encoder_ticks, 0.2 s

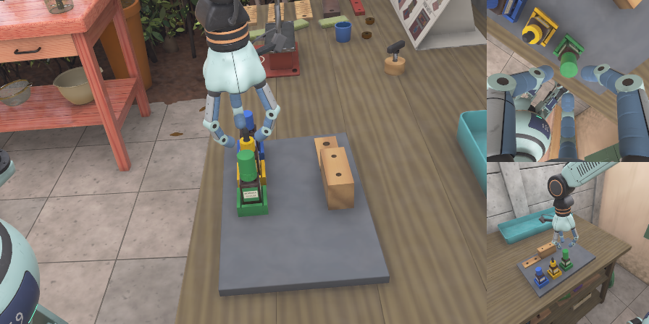R joints -34 17 99 -6 56 101, 390 269 994, 1 1 -100, 44 -90 -1, 39, tips 0 -28 146, 23 13 147, -23 13 147. Torso joints 238. Camera 624 -333 1423, -30 74 -60, 95 28 -12
1658,2238,3176,1981,2683,3200,39,0,-28,146,23,13,147,-23,13,147,238

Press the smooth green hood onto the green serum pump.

1651,2209,3130,1982,2763,3201,48,0,-32,146,28,16,147,-28,16,147,238
